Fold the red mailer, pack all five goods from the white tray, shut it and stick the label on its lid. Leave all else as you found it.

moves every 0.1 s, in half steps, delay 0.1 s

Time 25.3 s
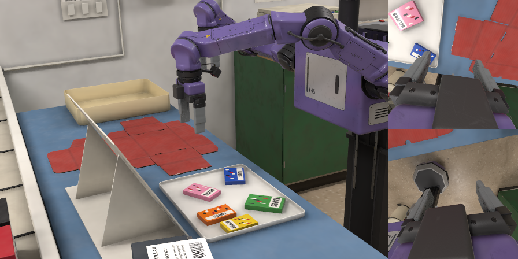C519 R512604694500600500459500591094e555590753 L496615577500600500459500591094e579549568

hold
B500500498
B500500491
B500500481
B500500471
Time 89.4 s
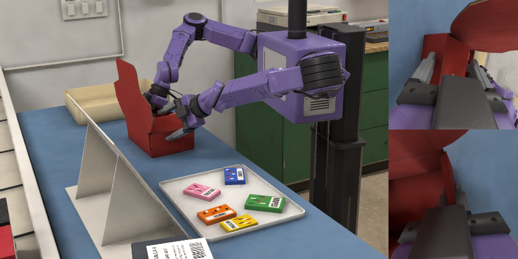C519 R451644656456587478455500590014e499569744 L474625610424551540474419552060e574569534

L498500501499500498500
L494506507481500489500
L493512512457500479500
L491514513440500471500
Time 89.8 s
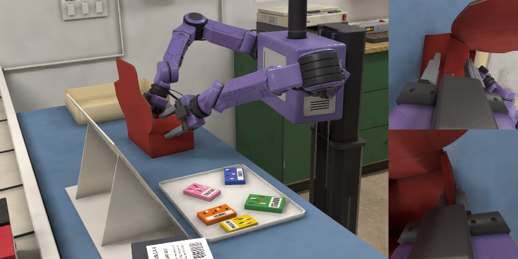C519 R451644656456587478455500590014e499569744 L474625610425554539472421555054e572566536

L491514513434498467500
L491516509435498467500e440390653
L492520506436498468500e443434636
L495530504443500469500
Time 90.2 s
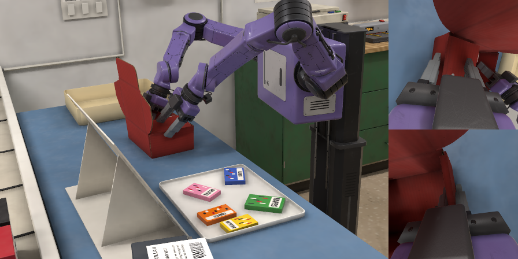C519 R451644656456587478456500590014e499569744 L473628613438578511459456580054e560539560

L499538503449500471500
L502544499461500479500
L501546497473500486494
L502548495
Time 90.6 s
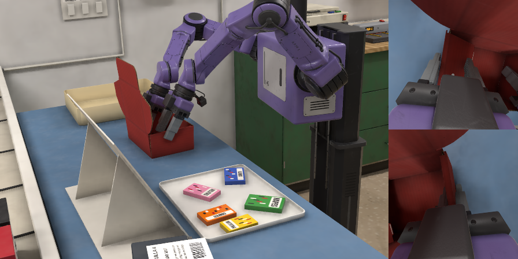C519 R451644656456587478456500590014e499569744 L473634613453587483455493589054e550536579

L501546493495500498494e475516512
L501536493e483514501
L499524494500500500496e490510498
L501510493499500498500e499502498
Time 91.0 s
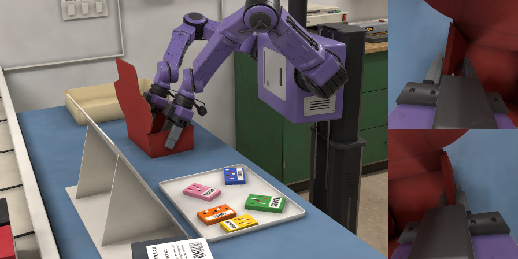C519 R451644656456587478456500590014e499569744 L473642612455587477454500589043e545539583

L502506490496500497494
L504502485
L507500481494500496490
L507500481494500496472
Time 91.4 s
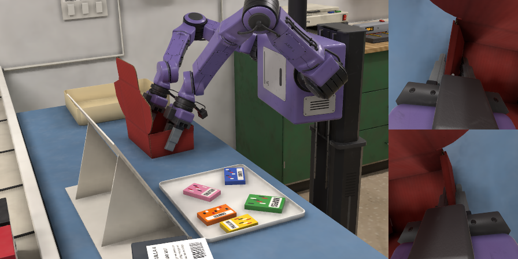C519 R451644656456587478455500590014e499569744 L474643611456587477455501589035e545539583

R497508499
hold
L499506494
hold
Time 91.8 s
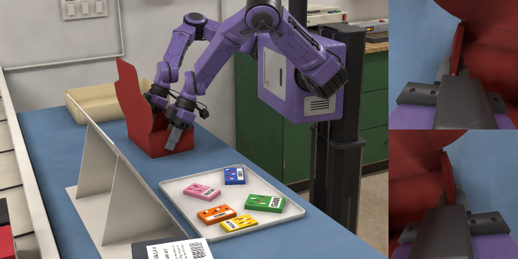C519 R451644656456587478455500589014e499569744 L475642609456587477455501589016e546538582

hold
L496502497
hold
L497500499
hold
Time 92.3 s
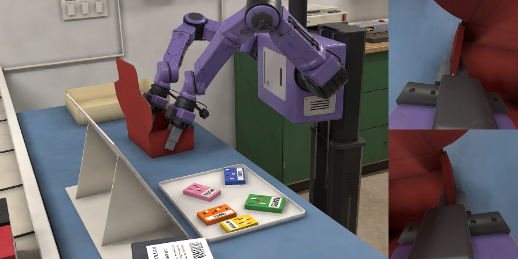C519 R451644656456587478455500590014e499569744 L475642609456587476455502589015e546538582

hold
L497504499
hold
L497508499496498497506
L497516499
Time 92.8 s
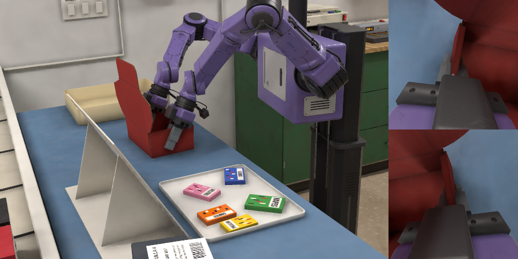C519 R451644656456587478455500590014e499569744 L475642609456587476455502589014e546538582

L499522498
L497526499497498499506
L497528499497498499506
L497528499
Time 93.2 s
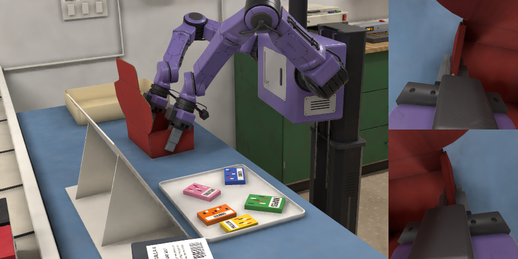C519 R451644656456587478455500590014e499569743 L475643609457587476455502589015e545538582

L496528497
hold
L496526497
hold
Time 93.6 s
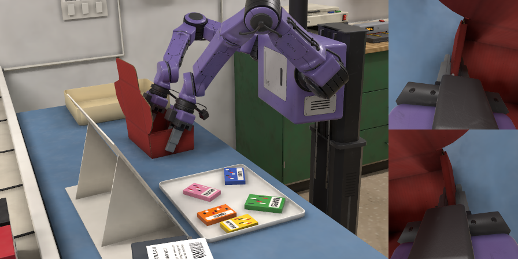C519 R451644656456587478455500590014e499569743 L475644609458588477455502589015e545539582

hold
L496526497
L495526498493500503510
L495528498493500503504
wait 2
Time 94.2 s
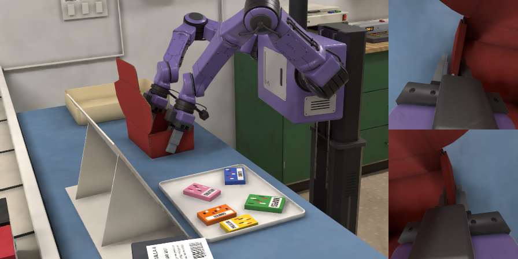C519 R451644656456587478456500590014e499569743 L475644609459588477455502589019e545539582

L494526496494498505500
hold
hold
hold
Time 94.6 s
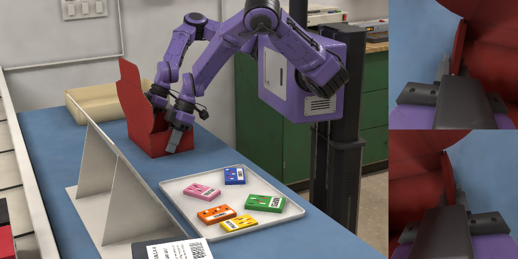C519 R451644656456587478456500590014e499569743 L476645609460589477455503589019e545540582

L494520496494498507500
L493510499497498508500
L491500500500498509500e503496507
L492494502501498511500e506494504
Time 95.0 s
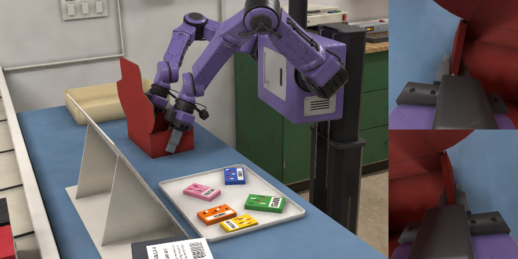C519 R452644656456587478456500590014e499569743 L475644609459589478455502589019e545539582

L492492502
L494494501
hold
L497498499
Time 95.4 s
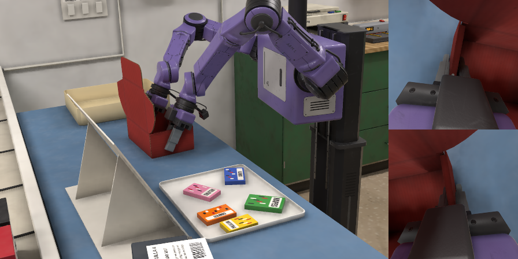C519 R451644656456587478456500590014e499569744 L475643609456587478455500589019e546539581

hold
hold
hold
R496502497499500503496 L496502497500502500494
R495498498499502503490 L496504495500502500488
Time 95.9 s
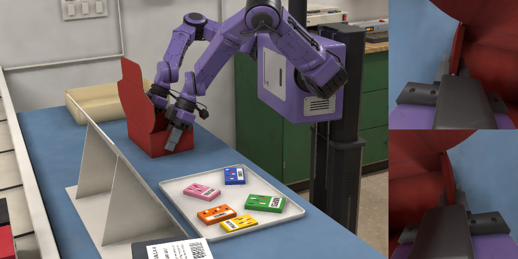C519 R451644656456587478456500590014e499569744 L475643609455587478455500589019e546538582

R496496495
L497502499500502500500
R504496500499506503500 L493502499500508500500
R512498506499514503500 L488502497500514500500
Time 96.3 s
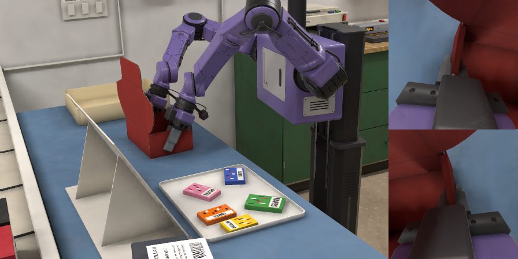C519 R451643656456587479456500590013e499569743 L474643609455587478456500590014e546538581

R519500511499524503500e502488495 L478502495502524499500
R523500511499530503500e501488493 L472502493502530499500
R523498511499528503500 L474502497502528499500
R520498508499522503500 L479502499499522498500
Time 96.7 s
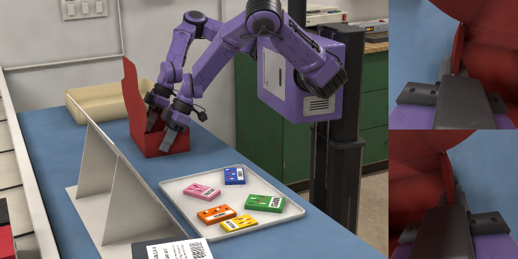C519 R454643658453587485469500595013e499567742 L470643608452586485469499595014e546541576

R512500506499512503500
hold
hold
R499498498
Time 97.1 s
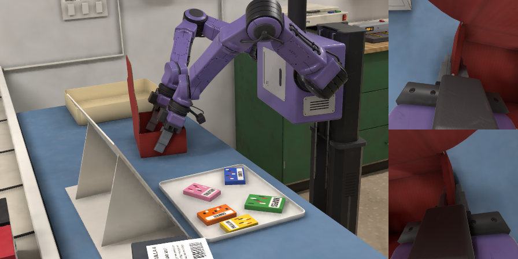C519 R456643659451587490479500598013e500565741 L468643608451587489479500598013e546543573

hold
R499498498499500503517 L500502500502500499517
hold
hold
R500500500500500500500
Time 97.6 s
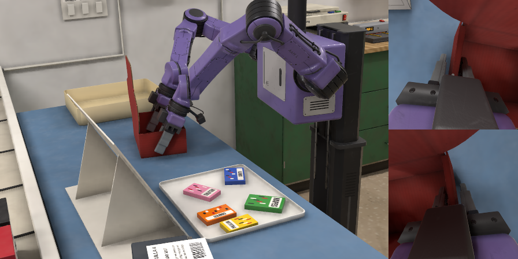C519 R456643659451587490479500598030e500565741 L468643608451587490479499598030e546543573

R498478501500500500506 L498474501500500500506
R496434502 L496430502e529480486
R497398504500494500500e523466525 L501396493499500498511e549474472
R502382508500486500500e528468535 L511386477e560476458
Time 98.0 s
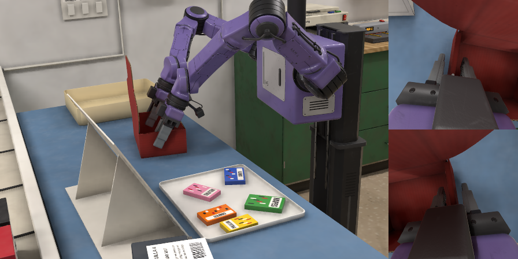C519 R456636659451586489479500598036e501563742 L467635608451587490479499598047e548541572

R503392516502472499500e529484551 L525408450499504494520e566488442
R504412527504456498500e529504566 L537442420500508491500e572506424
R504434536505442496500 L550472396498512487515e578524412
R506446541503436496500 L557486387498512487500e584536411
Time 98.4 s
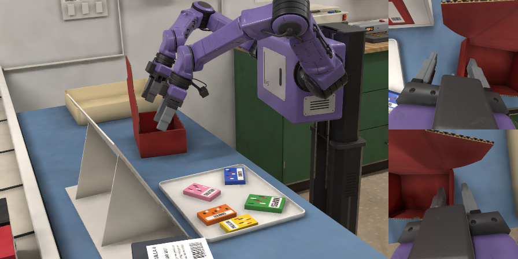C519 R456616663455587480458499591036e506559751 L472620597454589492482500598080e561539561

R509450542503436496496 L567494389498514486504e585542418
R511452541504436498500 L576502395499514483500e586550426
R506452539504436498500 L583508400498516481500e587558432
R498454534503436496500 L588512405499518479500e586578435
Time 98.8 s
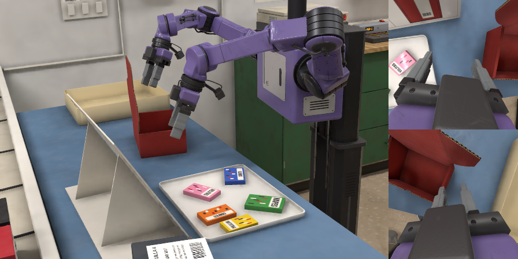C519 R458606670468588465424498565032e512565764 L485618577462592495492502600087e577546545

R485460525505436496500 L589514407499518479500e584606434
R469466515505436496500 L590516406499518479500e578632441
R452472501504434498497 L590516406497518479500e570642456
R438476492504436498500 L590516406497518479500e560642473
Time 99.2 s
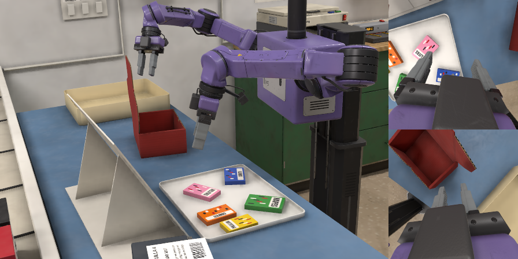C519 R456599675484589458406499534032e512568765 L500620561471596499503502600087e594566532

R430478487504436498500 L589514407497518479500e550624489
R428480488504436498500 L591514403496518478500e549602501
R442484490502448499500 L591514403496518478500e546576509
R468492493 L593514402498518477500
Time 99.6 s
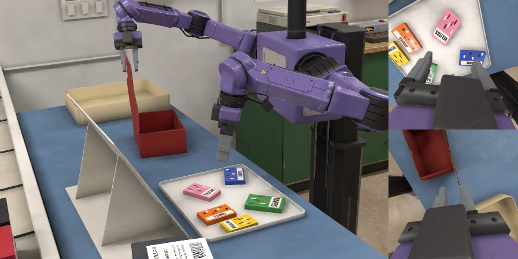C519 R442594673507590458401501486029e502567749 L519622541484599501518502598087e605591529

R490498498500492500500 L592512405498518477500
L592508405497518479500
L575508424496514482500
L541506456
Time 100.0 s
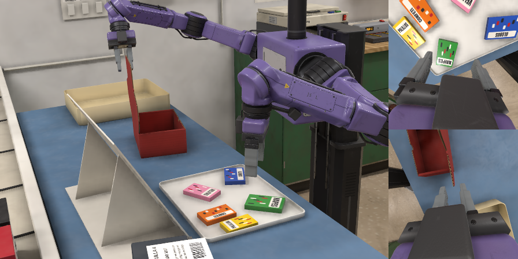C519 R439593672510590458402501478029e499567742 L536624524497600501529500596087e613602532

hold
L503502496
hold
hold
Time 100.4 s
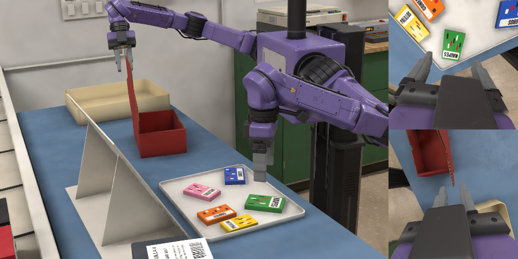C519 R439594672510590458402501479029e499567742 L539625520500600500531500595087e615603532

L500500500
R503498501
R503498501
hold
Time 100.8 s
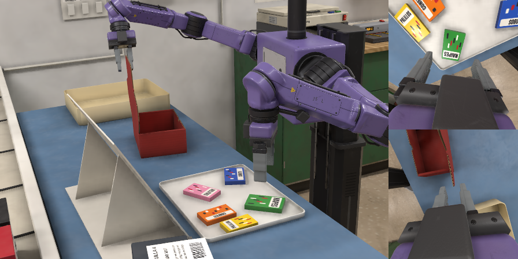C519 R439593672510590458402501479029e499567742 L539625520500600500531500595087e615603532

hold
hold
L501538497500500500487e507512506
L501574497501500502486e515532513
L503598496
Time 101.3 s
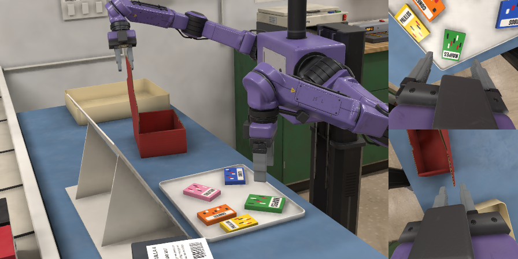C519 R439593672510590458402501479029e500567742 L539627520500600500531500595074e616604532

L502596499501502502500
L500572500500502500500
L499544503
hold
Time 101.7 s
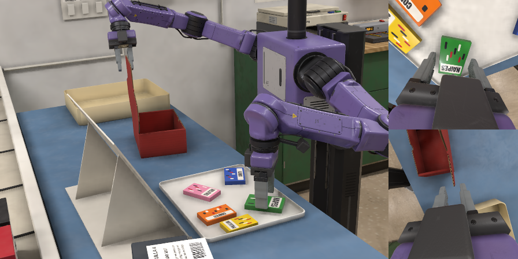C519 R440593672510590458402501479029e500567742 L539643520500600501532499595073e618612536

L501506502
hold
hold
hold
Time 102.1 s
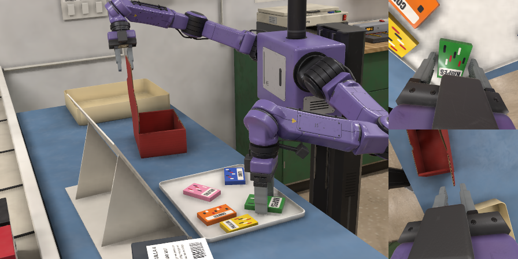C519 R439593672510590458402501479029e500567742 L539647520500600500532500595073e619613536

L500498500500500500477
hold
hold
hold
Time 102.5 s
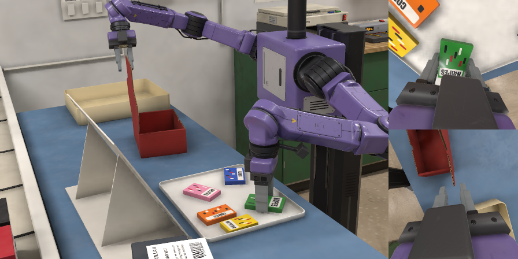C519 R439593672510590458402501479029e500567742 L539646520500600500532499595057e619613536

hold
L500500500
L500494500500500500490
L500482500
L500462500
L500442500
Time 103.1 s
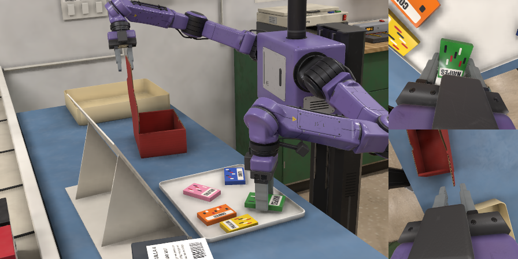C519 R439593672510590458402501479029e500567742 L539644520500600500532500595057e619612536

L500444500
L500466500
hold
L500498500
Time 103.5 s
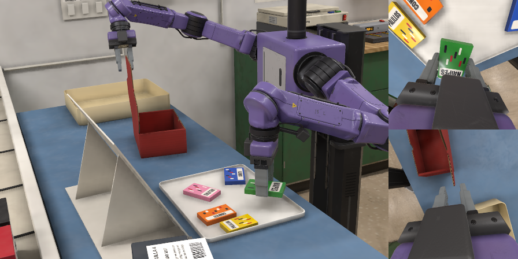C519 R439593672510590458402501479029e500567742 L539636520500600500532500595057e618607534

hold
L496496506
L474476530500496500500
L450456557500492500500
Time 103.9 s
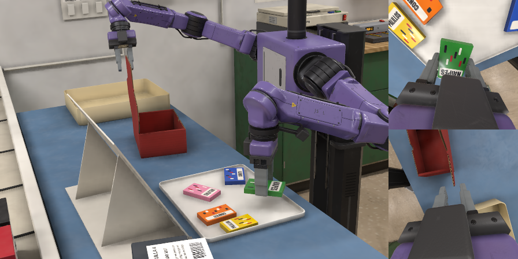C519 R439593672510590458402501479029e500567742 L539636520500600501532499595057e618607534

L431442575500488500500
L426444582500488500500
L423456585501486502500
L422468588501486502500
